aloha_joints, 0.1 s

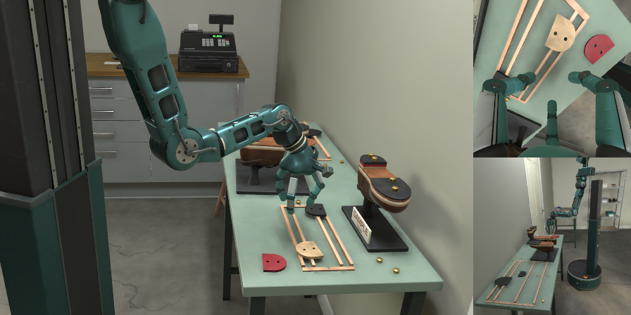R joints -53 11 90 -18 -65 -152, 360 322 114, -1 0 -100, -89 -46 0, 62, tips 0 -39 152, 34 20 152, -34 20 152. Torso joints 822. Base. Camera 496 -696 657, -26 89 -39, 95 29 3
[-0.924, 0.191, 1.576, -0.306, -1.141, -2.654, 0.42, 0.000, -0.039, 0.152, 0.034, 0.020, 0.152, -0.034, 0.020, 0.152, 0.822, 0.000, 0.000, 0.000]

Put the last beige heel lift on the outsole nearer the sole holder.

[-0.801, 0.164, 1.519, -0.239, -1.026, -2.766, 0.42, 0.000, -0.039, 0.152, 0.034, 0.020, 0.152, -0.034, 0.020, 0.152, 0.822, 0.000, 0.000, 0.000]
